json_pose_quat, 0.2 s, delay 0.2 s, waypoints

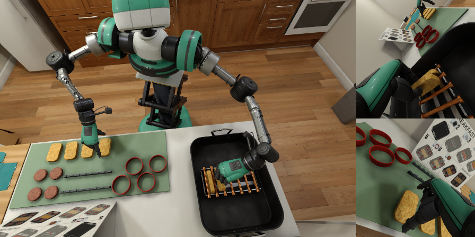R 535 -110 60, 0 1 -100, 94 34 1, 70, tips 15 -11 123, 15 104 124, 6 43 74, -10 40 66, -21 39 59. L 529 477 107, 28 -6 -96, -41 90 -18, 7, tips 15 -30 124, 16 -59 126, 6 -45 64, -10 -42 57, -22 -42 52. Base. Camera 721 369 846, -48 -17 -86, -30 95 -2
{"right": {"position": [0.535, -0.110, 0.060], "rotation": [0.002, -0.574, -0.819, -0.005], "gripper": 0.070, "thumb": [0.015, -0.011, 0.123], "index": [0.015, 0.104, 0.124], "middle": [0.006, 0.043, 0.074], "ring": [-0.010, 0.040, 0.066], "little": [-0.021, 0.039, 0.059]}, "left": {"position": [0.529, 0.477, 0.107], "rotation": [0.130, -0.219, 0.965, -0.062], "gripper": 0.007, "thumb": [0.015, -0.030, 0.124], "index": [0.016, -0.059, 0.126], "middle": [0.006, -0.045, 0.064], "ring": [-0.010, -0.042, 0.057], "little": [-0.022, -0.042, 0.052]}, "base": [0.000, 0.000, 0.000]}

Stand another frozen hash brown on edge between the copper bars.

{"right": {"position": [0.535, -0.110, 0.040], "gripper": 0.071, "thumb": [0.015, -0.013, 0.123], "index": [0.015, 0.106, 0.124], "middle": [0.006, 0.043, 0.075], "ring": [-0.010, 0.040, 0.067]}, "left": {"position": [0.529, 0.477, 0.082], "rotation": [0.128, -0.220, 0.965, -0.065], "gripper": 0.000, "thumb": [0.015, -0.039, 0.122], "index": [0.017, -0.051, 0.123], "ring": [-0.011, -0.042, 0.057], "little": [-0.021, -0.041, 0.052]}, "base": [0.000, 0.000, -0.001]}
